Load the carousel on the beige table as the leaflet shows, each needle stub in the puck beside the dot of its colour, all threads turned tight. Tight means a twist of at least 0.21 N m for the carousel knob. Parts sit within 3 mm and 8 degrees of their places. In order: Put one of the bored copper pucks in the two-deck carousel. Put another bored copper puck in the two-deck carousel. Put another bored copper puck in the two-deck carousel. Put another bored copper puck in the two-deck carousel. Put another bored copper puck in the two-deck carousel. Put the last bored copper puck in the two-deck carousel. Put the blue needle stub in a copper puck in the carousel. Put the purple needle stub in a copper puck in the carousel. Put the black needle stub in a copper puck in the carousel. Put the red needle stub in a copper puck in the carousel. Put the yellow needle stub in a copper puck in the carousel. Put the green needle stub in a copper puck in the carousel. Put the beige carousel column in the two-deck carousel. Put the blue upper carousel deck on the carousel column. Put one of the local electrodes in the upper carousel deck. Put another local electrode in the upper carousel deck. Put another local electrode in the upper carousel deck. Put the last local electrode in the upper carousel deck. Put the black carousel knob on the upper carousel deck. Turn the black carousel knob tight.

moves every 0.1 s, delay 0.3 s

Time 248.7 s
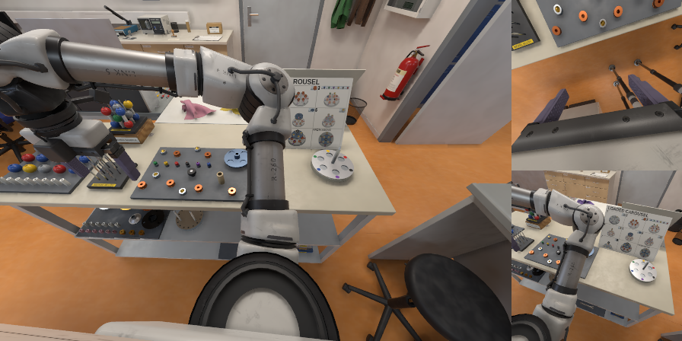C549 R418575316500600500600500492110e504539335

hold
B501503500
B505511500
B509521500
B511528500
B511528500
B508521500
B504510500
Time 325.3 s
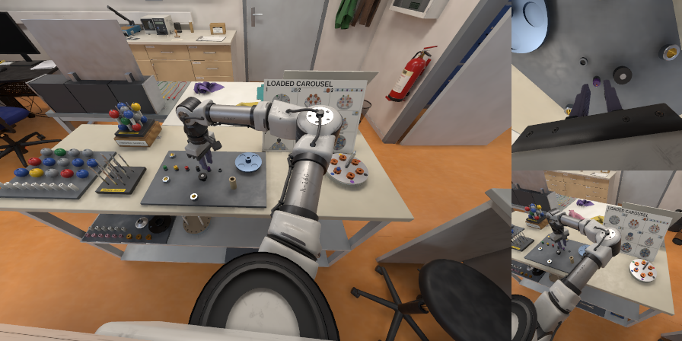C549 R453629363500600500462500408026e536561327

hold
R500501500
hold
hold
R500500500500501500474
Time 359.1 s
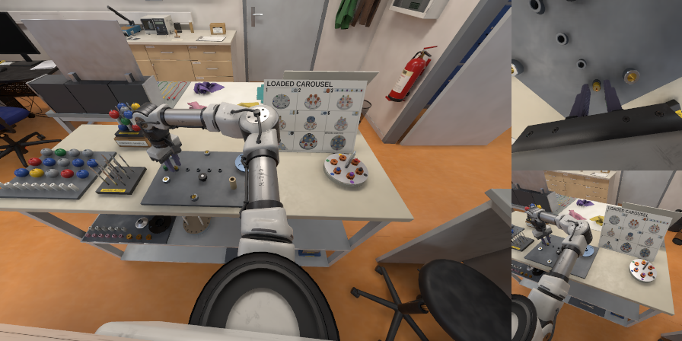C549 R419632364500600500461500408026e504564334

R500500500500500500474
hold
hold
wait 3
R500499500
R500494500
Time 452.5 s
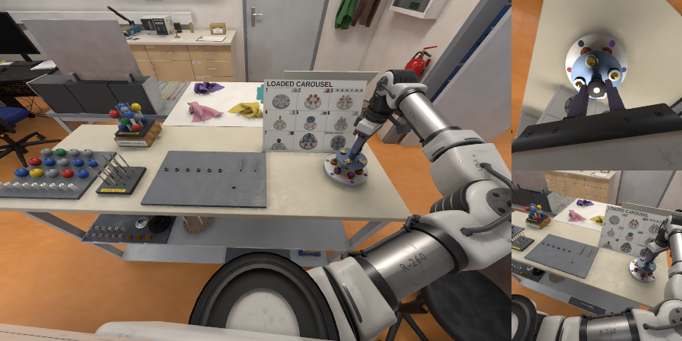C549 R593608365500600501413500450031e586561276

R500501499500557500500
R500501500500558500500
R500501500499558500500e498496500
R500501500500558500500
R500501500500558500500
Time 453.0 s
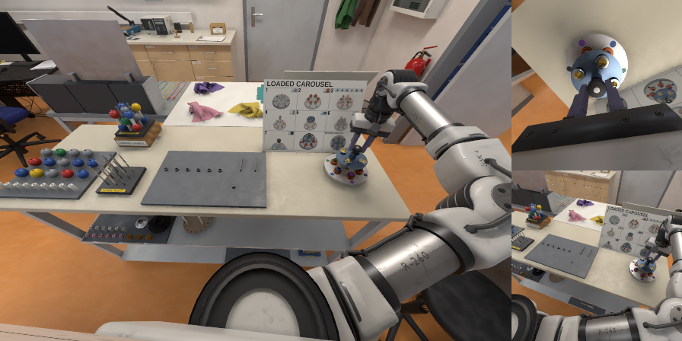C549 R593608365500600501412499548031e585558275

R499501500500558500500
R499501500500558500500
R499501500500558500500
R499501500500558500500
R499501500500558501500
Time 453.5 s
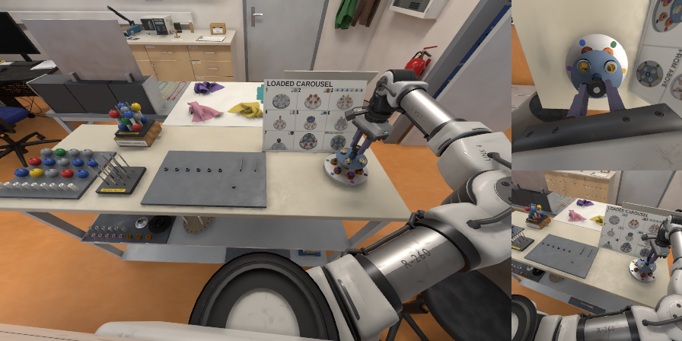C549 R593608365500600501506499600031e584554275

R499501500500558501500
R499501500500558500500
R499501500500554500500
R500501500500535500500
R500501500500514500500
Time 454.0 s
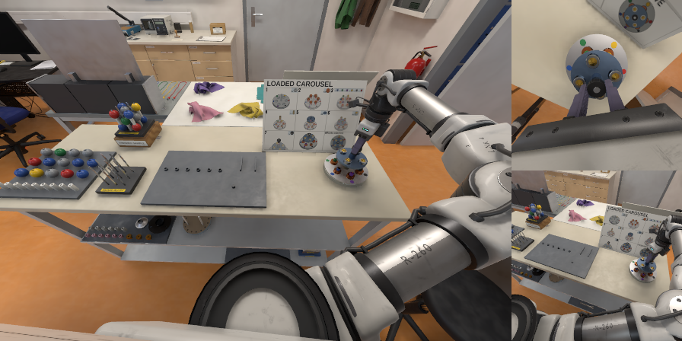C549 R593608365500600500583500555031e582550275

hold
hold
R500501500500499500513
hold
hold
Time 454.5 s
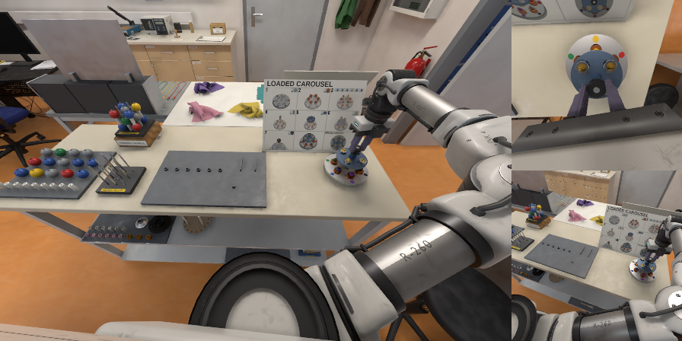C549 R593608365500600500599500517031e582548275

hold
R500499501500496500500
R500499501500477500500
R500500500500456500500
R500501499500444500500
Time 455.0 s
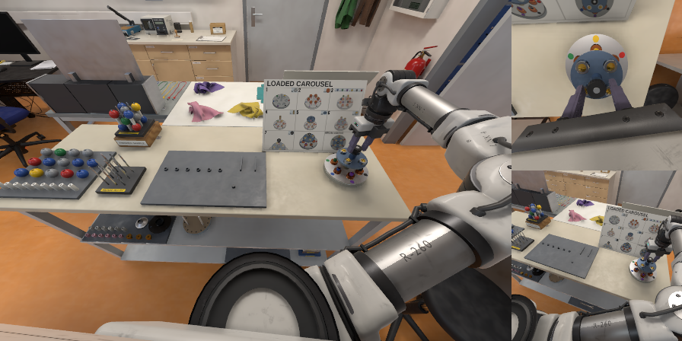C549 R593608365500600500598500522044e582548275

R500500500500441500500e505513499
R500500500500441500500
R500500500500441500500
R500500500500441500500
R500500500500441500500
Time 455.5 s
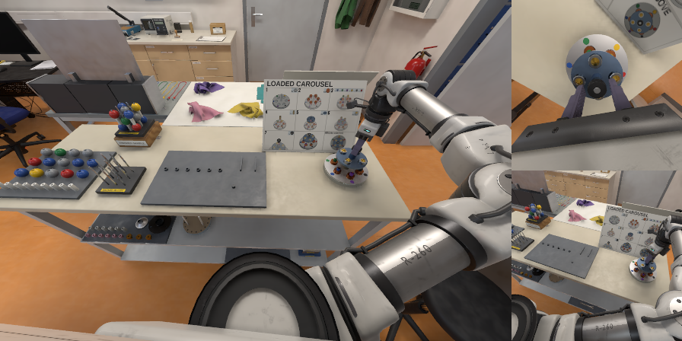C549 R593608365500600500536500593044e584553275

R500500500500441500500
R500500500500441500500
R500500500500441500500
R500500500500441500500
R500500500500441500500
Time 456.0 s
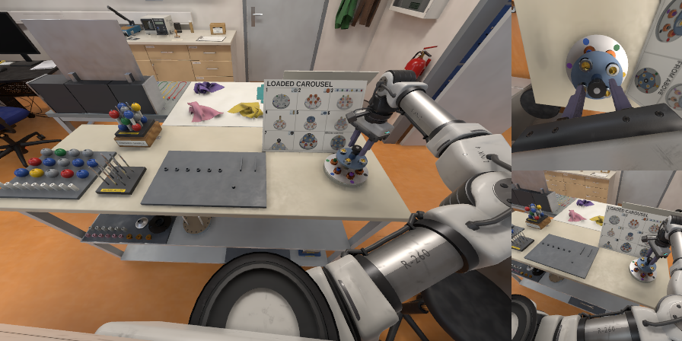C549 R593608365500600500445500584044e585557275

R500500500500441500500
R500500500500441500500
R500500500500441500500
R500500500500442500500
R500500500500442500500
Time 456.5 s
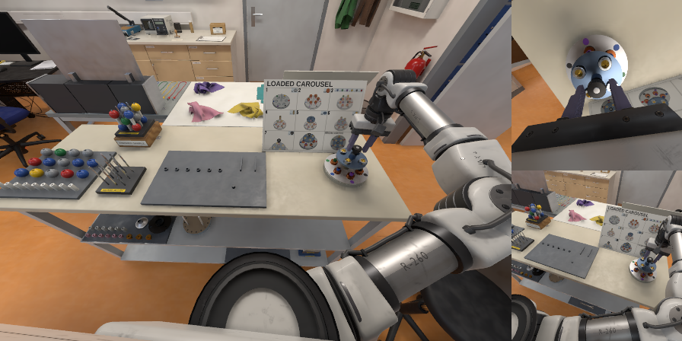C549 R593608365500600500401500484044e586560275

R500500500500441500500
R500500500500441500500
R500500500500441500500
R500500500500441500500
R500500500500441500500
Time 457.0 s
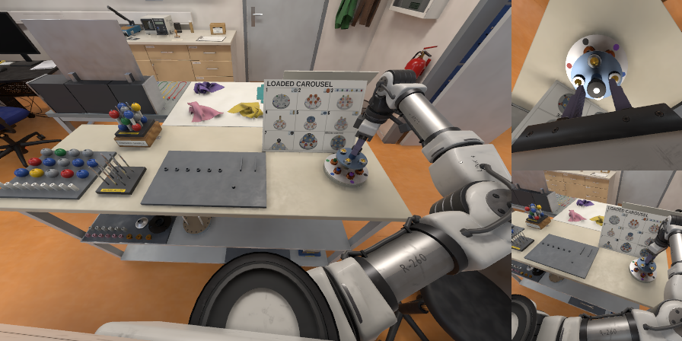C549 R593608365500600501454501411044e586563276

R500500500500441500500
R500500500500441500500
R500500500500441500500
R500500500500441500500
R500500500500445500500e500505502
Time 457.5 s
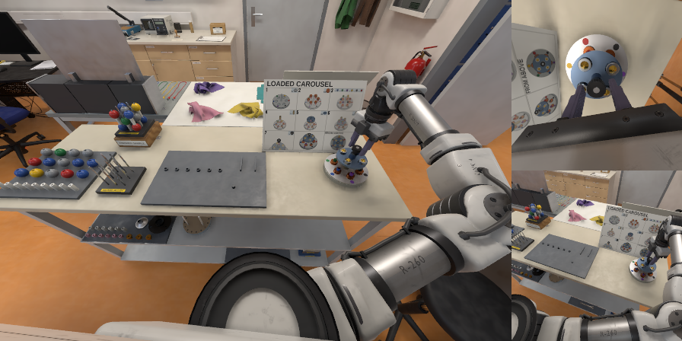C549 R593608365500600501554501416044e587565276

R500500500500464500500
hold
hold
hold
R500500500500500499460
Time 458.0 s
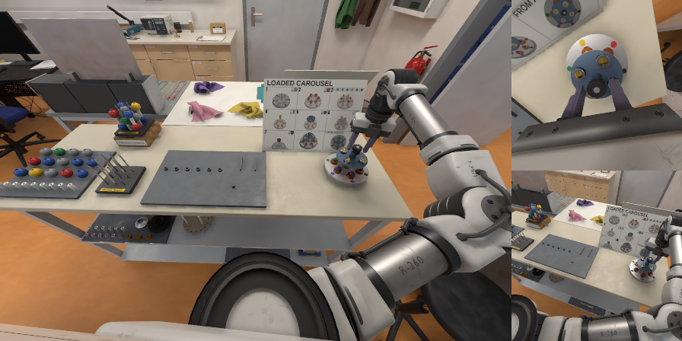C549 R593607365499600501597501474044e587566276

R500500500500500500460
R500500500500500500460
R500500500500500500463
hold
hold
R500500500500504500500
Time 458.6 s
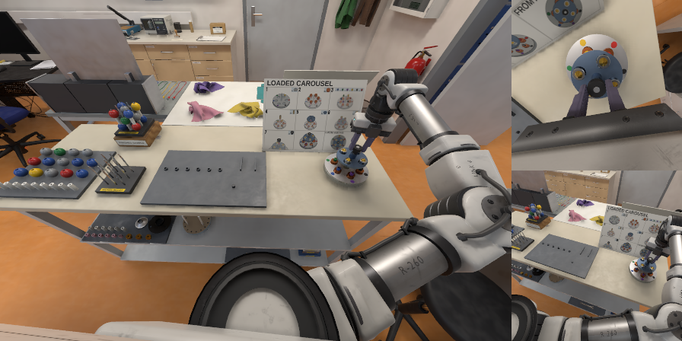C549 R593607365500600501597501474031e587566276

R500500500500523500500
R500500500500544500500
R500500500500556500500
R500500500500559500500
R500500500500559500500
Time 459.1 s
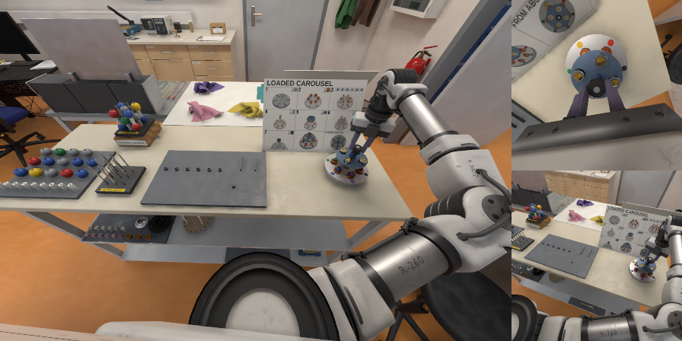C549 R593607365500600501578501438031e587565276

R500500500500559500500
R500500500500559501500
R500500500500559501500
R500500500500559500500
R500500500500559500500e500498500
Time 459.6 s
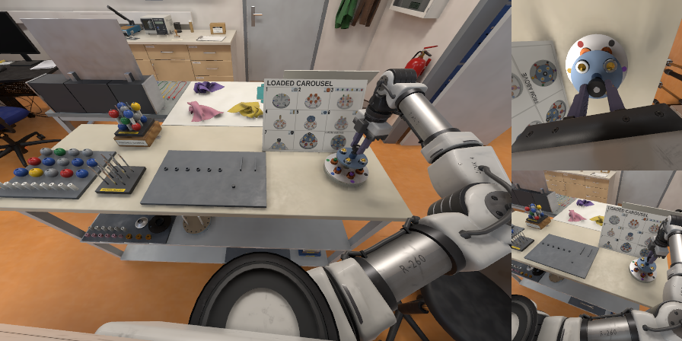C549 R593607365500600501496501400031e586563276

R500500500500559500500
R500500499500559500500
R500500499500559501500
R500500499500559501500
R500500499500559500500
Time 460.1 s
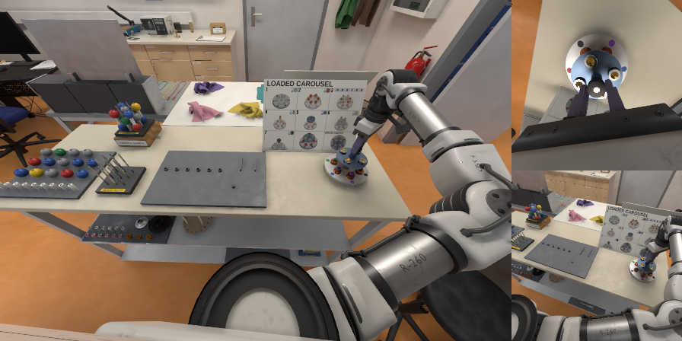C549 R593608365500600501412500453031e586562275

R500500499500559501500
R500500499500559501500
R500500499500560501500
R499500499500559501500
R499500500500559501500
